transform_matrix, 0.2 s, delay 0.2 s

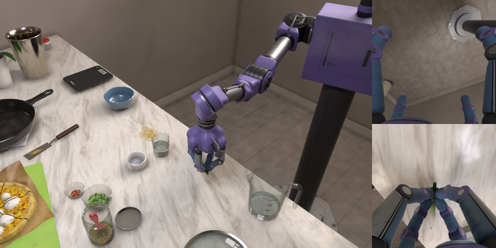R 791 -320 1064, 3 3 -100, 4 -100 -3, 8, tips 0 -14 178, 15 3 178, 1 13 177, -14 -3 177. L 329 364 1314, 0 0 -100, 0 -100 0, 195, tips 0 110 179, 110 0 179, 0 -110 179, -110 0 179. Camera 1526 23 1895, -68 -39 -62, -50 87 0
right matrix: 0.999 0.040 0.028 0.791 0.039 -0.999 0.031 -0.320 0.029 -0.030 -0.999 1.064; gripper: 0.008; thumb: 0.000 -0.014 0.178; index: 0.015 0.003 0.178; middle: 0.001 0.013 0.177; ring: -0.014 -0.003 0.177
left matrix: 1.000 0.000 0.000 0.329 0.000 -1.000 -0.001 0.364 0.000 0.001 -1.000 1.314; gripper: 0.195; thumb: 0.000 0.110 0.179; index: 0.110 0.000 0.179; middle: 0.000 -0.110 0.179; ring: -0.110 0.000 0.179

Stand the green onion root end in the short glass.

right matrix: 0.981 0.049 0.188 0.814 0.011 -0.980 0.200 -0.353 0.194 -0.194 -0.962 1.101; gripper: 0.000; thumb: 0.000 -0.009 0.175; index: 0.005 0.000 0.172; middle: 0.000 0.005 0.172; ring: -0.006 0.000 0.172
left matrix: 1.000 0.000 0.000 0.329 0.000 -1.000 0.000 0.363 0.000 0.000 -1.000 1.314
